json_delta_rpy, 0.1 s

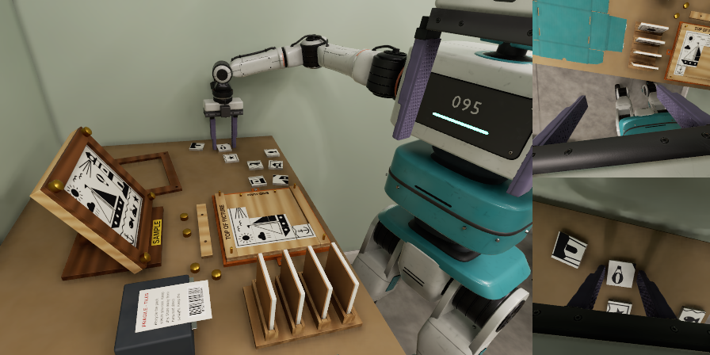R 287 -687 876, 0 0 -100, -97 23 0, 59. L 358 105 1237, 0 0 -100, 0 -100 0, 128. Base. Camera 708 259 1391, -46 -71 -53, -85 52 5

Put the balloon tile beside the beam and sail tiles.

{"right": {"position": {"x": -0.3, "y": 0.0, "z": -0.4}, "rotation": {"roll": -0.3, "pitch": 0.4, "yaw": -0.5}, "grip": 0.15}}
